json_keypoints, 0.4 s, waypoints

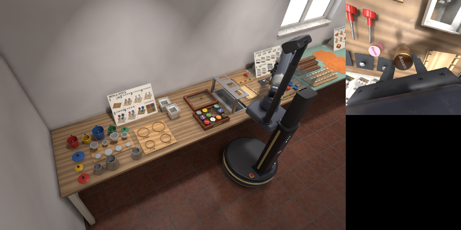R 382 -397 163, 0 -1 -100, -49 87 -1, 49. Base. Camera -749 1422 1510, 61 -34 -72, -47 -88 1
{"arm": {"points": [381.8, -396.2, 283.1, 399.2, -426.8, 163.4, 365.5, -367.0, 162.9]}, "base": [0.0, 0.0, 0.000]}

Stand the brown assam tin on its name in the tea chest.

{"arm": {"points": [382.2, -383.0, 340.2, 396.7, -408.8, 220.3, 367.3, -357.9, 220.2]}, "base": [0.0, -0.1, 0.000]}
